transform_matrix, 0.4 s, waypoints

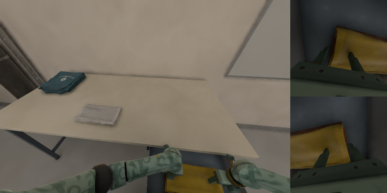R 289 -359 719, 0 10 -99, -2 -99 -10, 64. L 301 -108 716, -1 -10 -99, -2 -99 10, 64. Base. Head 7 40. Camera 144 10 1401, 76 9 -64, 12 -99 0
right matrix: 1.000 -0.017 -0.003 0.289 -0.017 -0.995 0.103 -0.359 -0.004 -0.103 -0.995 0.719; gripper: 0.064
left matrix: 1.000 -0.022 -0.010 0.301 -0.023 -0.995 -0.100 -0.108 -0.007 0.100 -0.995 0.716; gripper: 0.064
base: 0.000 0.000 0.000
head: 0.122 0.699

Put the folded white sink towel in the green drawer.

right matrix: 1.000 -0.017 -0.003 0.289 -0.016 -0.995 0.103 -0.359 -0.004 -0.103 -0.995 0.721
left matrix: 1.000 -0.022 -0.010 0.300 -0.023 -0.995 -0.099 -0.108 -0.008 0.099 -0.995 0.718
head: 0.125 0.699
